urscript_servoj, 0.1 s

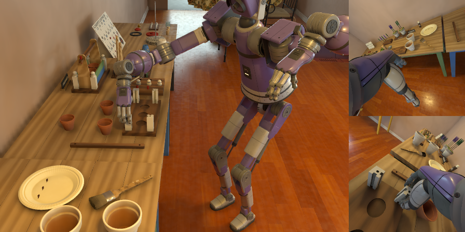R joints 83 28 -49 65 77 -67 -35, 623 -126 882, -4 3 -100, 55 84 0, 43, tips 11 20 125, 22 78 126, 3 77 124, -12 77 122. L joints 91 113 -35 116 106 -77 12, 342 442 1192, 0 0 -100, -100 0 0, 96, tips 15 12 123, 21 -106 124, 4 -106 125, -13 -107 122. Torso joints 433. Base. Camera 1138 1028 1663, -47 -71 -53, -84 54 1
servoj([1.4418, 0.4971, -0.8515, 1.1411, 1.3411, -1.1744, -0.6168]) # right
rq_move(142) # right
set_thumb([0.011, 0.020, 0.125]) # right
set_index([0.022, 0.078, 0.126]) # right
set_middle([0.003, 0.077, 0.124]) # right
set_ring([-0.012, 0.077, 0.122]) # right
servoj([1.5832, 1.9679, -0.6130, 2.0173, 1.8545, -1.3468, 0.2042]) # left
rq_move(0) # left
set_thumb([0.015, 0.012, 0.123]) # left
set_index([0.021, -0.106, 0.124]) # left
set_middle([0.004, -0.106, 0.125]) # left
set_ring([-0.013, -0.107, 0.122]) # left
set_torso([0.433])
set_base([0.000, 0.000, 0.0000])

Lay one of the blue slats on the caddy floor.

rq_move(143) # right
set_thumb([0.010, 0.020, 0.124]) # right
set_index([0.021, 0.078, 0.126]) # right
set_middle([0.004, 0.078, 0.126]) # right
set_base([0.000, 0.000, -0.0002])
